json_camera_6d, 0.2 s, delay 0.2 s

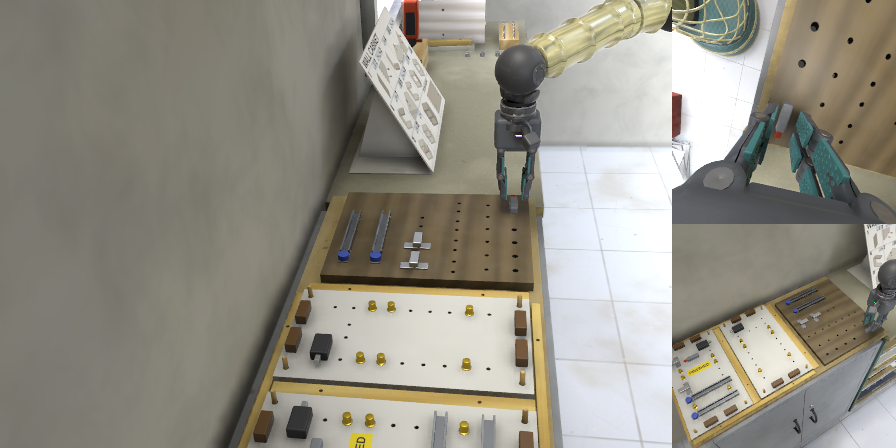R 341 -73 1404, 8 85 52, -98 -2 18, 27. Base. Camera 777, -9 -85 -52
{"arm": {"position": [0.341, -0.073, 1.404], "rotation": [-0.166, 0.522, -0.836, -0.983, -0.017, 0.185], "gripper": 0.027}, "base": [0.000, 0.000, 0.000]}

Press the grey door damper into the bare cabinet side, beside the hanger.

{"arm": {"position": [0.342, -0.072, 1.407], "rotation": [-0.165, 0.528, -0.833, -0.982, -0.013, 0.187], "gripper": 0.027}, "base": [0.000, 0.000, 0.000]}
